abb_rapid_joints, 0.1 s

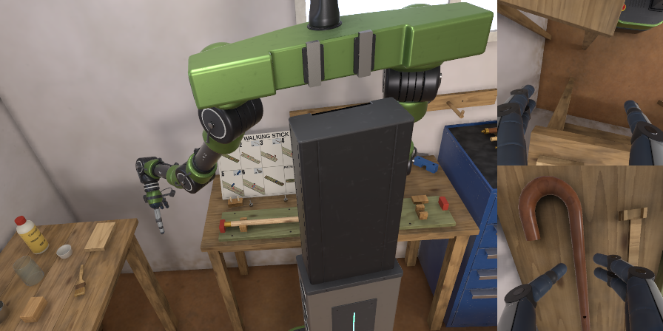R joints 22 15 60 14 -37 158, 575 -406 60, 0 0 -100, -99 16 0, 38, tips 0 -28 146, 12 27 146, -12 27 146. L joints 41 34 46 -27 -110 -43, 442 594 144, 0 0 -100, -100 0 0, 126, tips 0 75 145, 12 -74 147, -12 -74 147. Torso joints 816. Base. Camera -699 213 1171, 80 -1 -60, -12 -98 -15
T_ROB_R: MoveAbsJ [22.4,15.2,60.4,14.2,-36.9,158.5], vmax, fine, tool0;
T_ROB_R: g_MoveTo 38.4;
T_ROB_R: Set_thumb [0.0,-28.2,145.6];
T_ROB_R: Set_index [11.5,27.3,146.2];
T_ROB_R: Set_middle [-11.5,27.4,146.4];
T_ROB_L: MoveAbsJ [40.9,33.5,46.3,-26.6,-110.1,-43.4], vmax, fine, tool0;
T_ROB_L: g_MoveTo 126.1;
T_ROB_L: Set_thumb [0.0,75.2,145.4];
T_ROB_L: Set_index [11.5,-74.1,146.5];
T_ROB_L: Set_middle [-11.5,-74.1,146.5];
Set_torso [815.8];
Set_base [0.0,0.0,0.0];

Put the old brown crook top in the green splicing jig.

T_ROB_R: MoveAbsJ [22.4,16.5,55.9,15.3,-33.8,157.0], vmax, fine, tool0;
T_ROB_R: g_MoveTo 38.9;
T_ROB_R: Set_thumb [0.0,-28.6,145.3];
T_ROB_R: Set_index [11.5,27.6,146.2];
T_ROB_R: Set_middle [-11.5,27.8,146.4];
Set_base [0.0,0.1,0.0];
